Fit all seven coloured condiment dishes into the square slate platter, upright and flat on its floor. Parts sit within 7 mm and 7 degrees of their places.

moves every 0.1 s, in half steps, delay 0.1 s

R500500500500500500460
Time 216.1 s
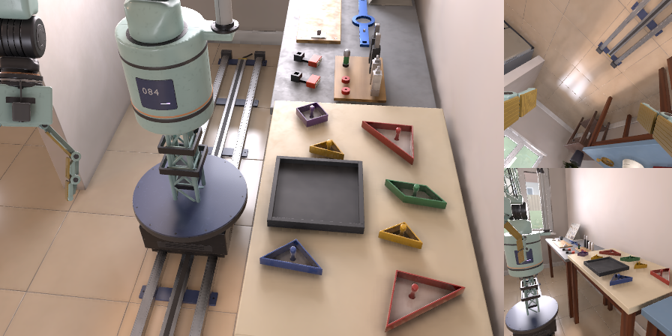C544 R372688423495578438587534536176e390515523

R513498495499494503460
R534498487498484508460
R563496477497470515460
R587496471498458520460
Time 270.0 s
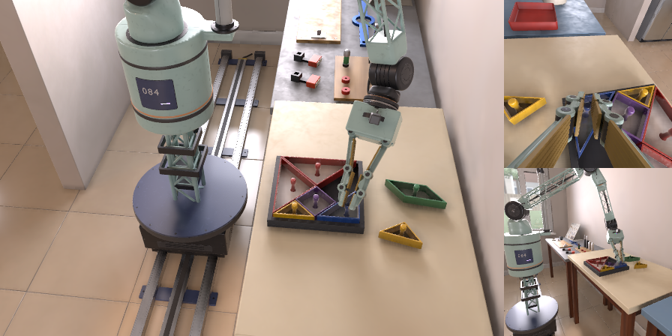C544 R551735464467566433411500545014e539570543

R500504500
R500502500500500500500
R500500500
hold
hold
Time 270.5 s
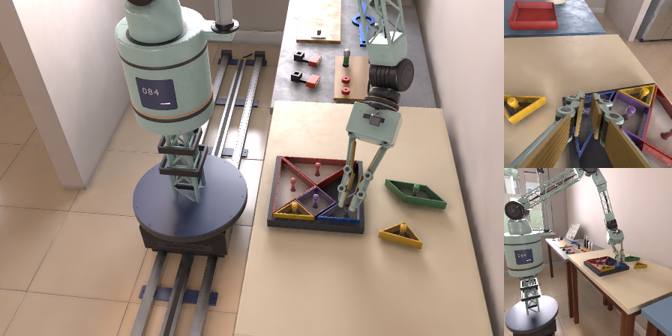C544 R551736464466566433411500545014e539571543

R500500500500500500522
hold
hold
hold
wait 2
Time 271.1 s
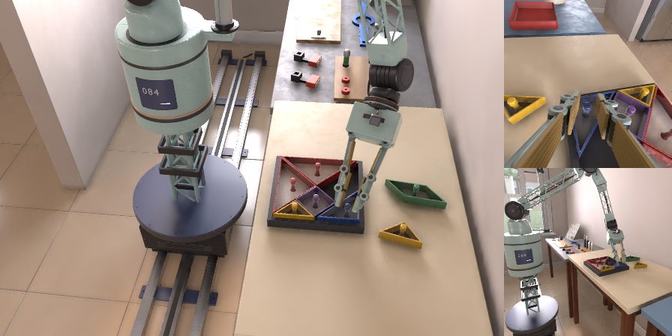C544 R551736464466566433411500545031e539571543

R500494500
R502480499
R511468496500498500500
R532460491500494500500
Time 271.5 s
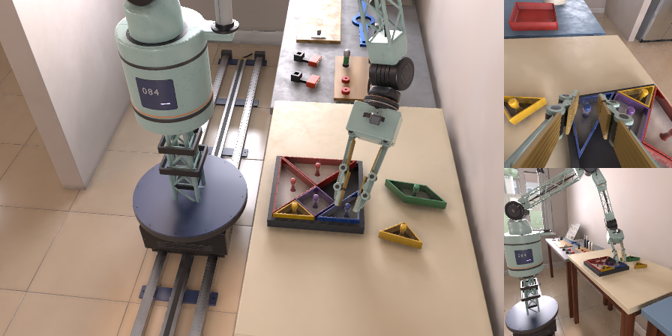C544 R551734464466566433411500545036e538570543

R556466484498490501500
R575478478498486501500
R588494472498482501500
R591502473498480501500
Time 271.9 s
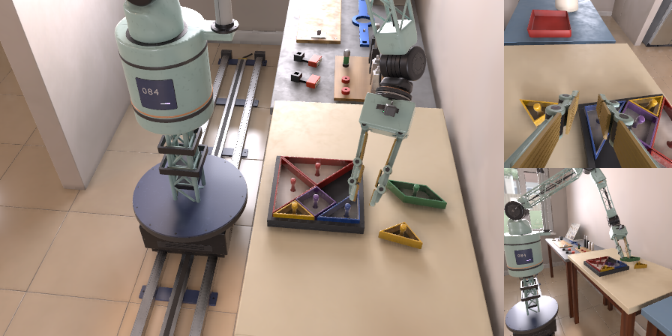C544 R562727460471566431408500539036e538567545

R585508476497480499500
R571518480496482498500
R552522482496486498500
R534520487496490498500
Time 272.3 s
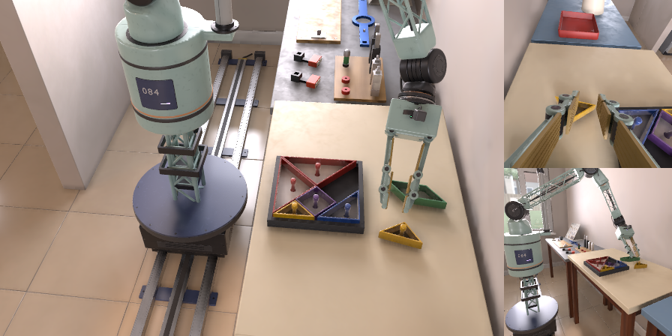C544 R579729455478565427404499528036e542574545

R519514493
R508506498499496498500
hold
hold
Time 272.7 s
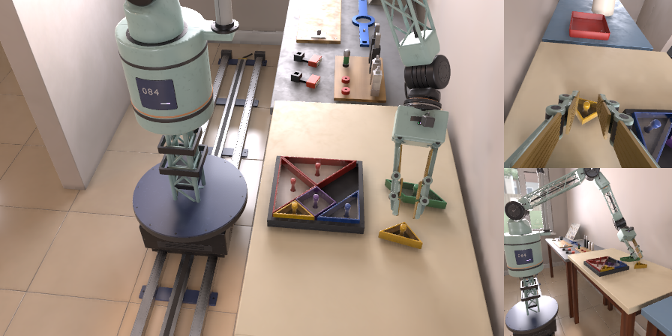C544 R584732453481564426403499524036e544578545

hold
R499512494
R496524486
R496530481
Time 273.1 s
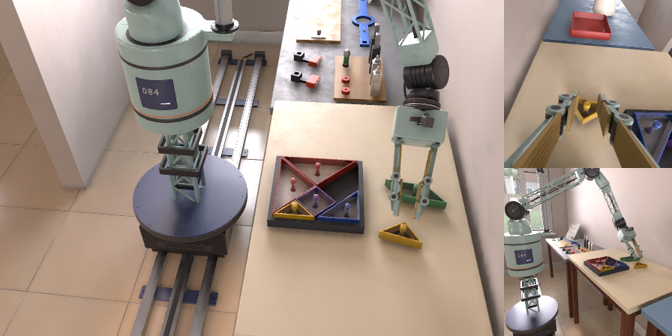C544 R584732453482564426403500523036e544578544

R494528482
R497520488
R498512492
R499504498
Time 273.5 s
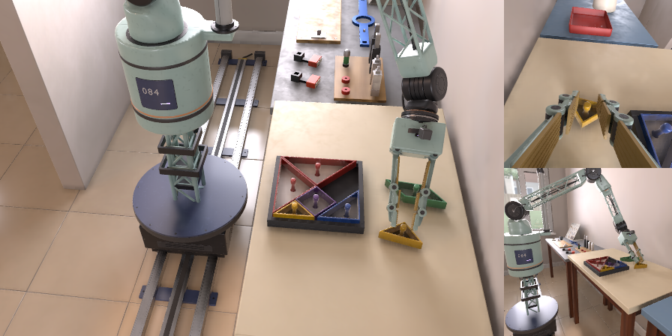C544 R583738449482564426403500524036e545583541

R500502500
hold
hold
R500500500500498500464
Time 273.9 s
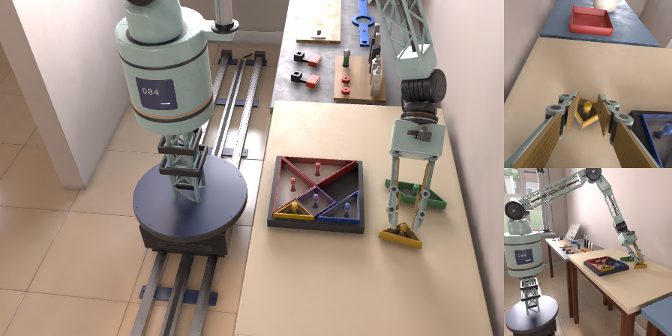C544 R583739449482564426403500523036e545583541

hold
hold
hold
hold
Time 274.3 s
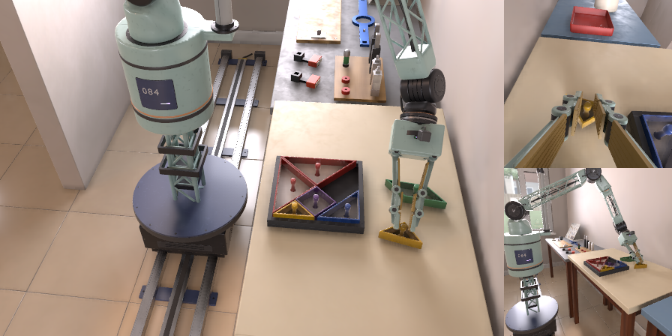C544 R583739449483564426403500523016e545583541

hold
R500498500
R500484500
R498464501
R496442505500496500500
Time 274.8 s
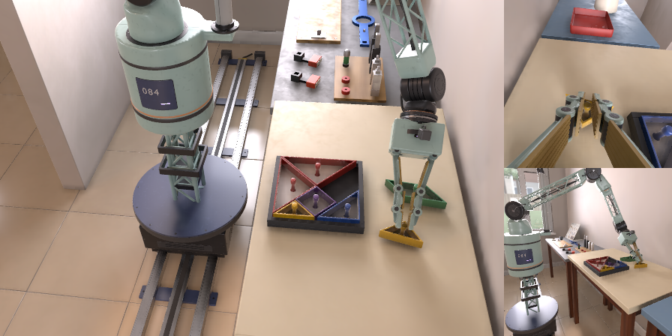C544 R583737449483564425403500522014e544582541

R491430508500490500500
R478436515500478500500
R469448522501468502500
R465470527501462502500
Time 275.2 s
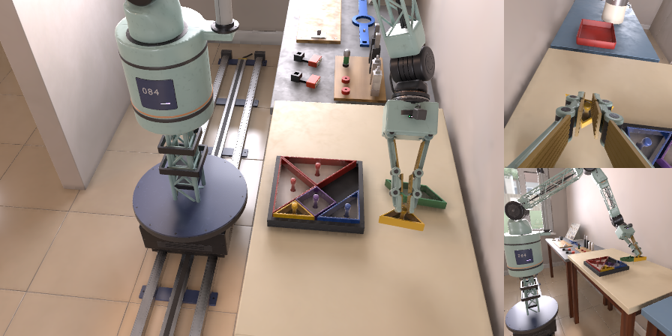C544 R580724451493564423400500510014e538569544

R467490526501464502500
R467502523501464502500
R467500523503464501500
R466500524503464501500
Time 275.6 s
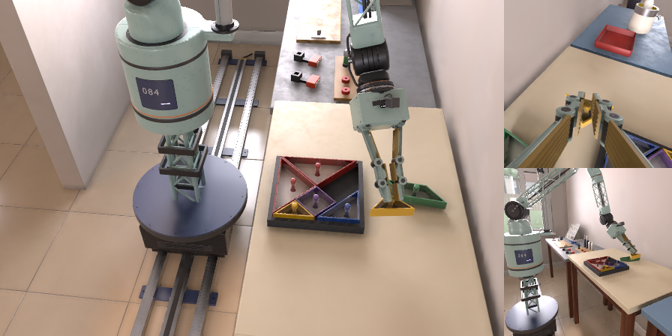C544 R573721457514564424402500481014e529557543

R466502524503462501500
R467502523501462502500
R466502524503460501500
R468500521502460499500
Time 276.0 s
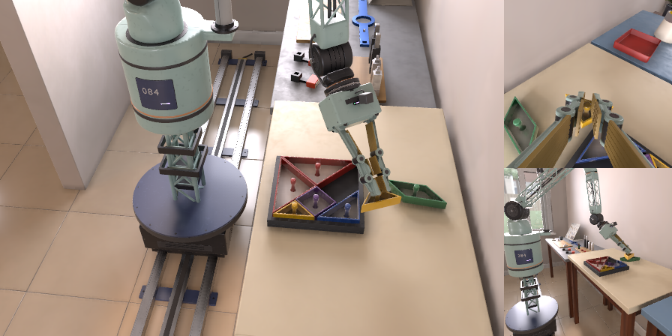C544 R566721463534564431411499455014e520551536

R466500522502460499500
R466500522502460499500
R468502521502460499500
R468500521502460499500
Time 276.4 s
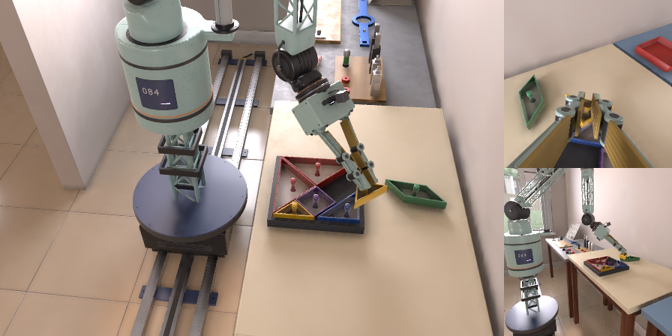C544 R559721469551564443427499432014e509549526

R468500521502458499500
R466500522502458499500
R467500519502458499500
R467502519502458499500
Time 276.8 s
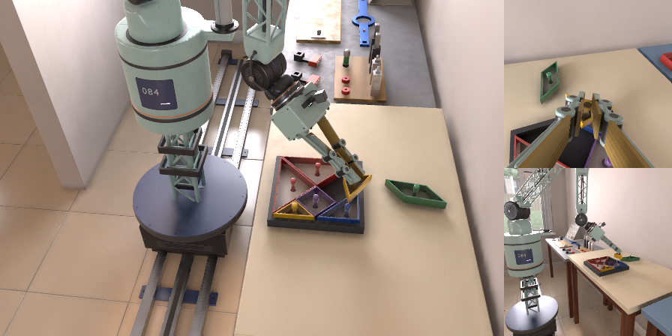C544 R552721474565565461449499414014e495548514

R467500519502458499500
R470500520502458499500
R470502520502460499500
R470506515502462499500
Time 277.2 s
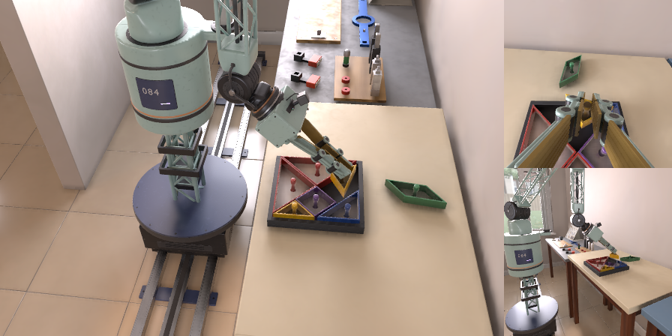C544 R546721479573565479473499404014e481548503

R473512513502466499500
R478522510502472499500
R487530505499482498500
R493528500499490498500
